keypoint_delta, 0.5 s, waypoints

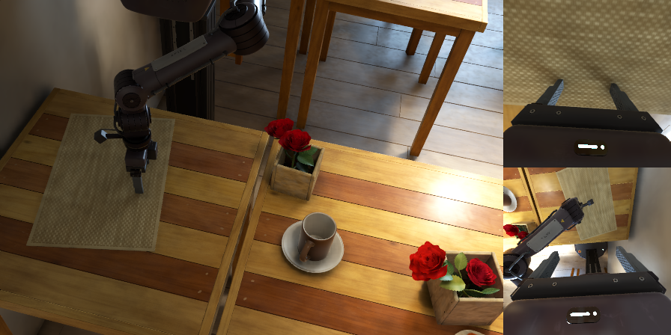R -254 574 989, 0 100 0, -97 0 23, 110. L -220 1088 900, -1 100 0, 2 0 100, 90. Camera 1892, 5 76 65, 100 -6 0

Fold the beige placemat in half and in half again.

R501500499499501501499500501 L613504485521500498481500503
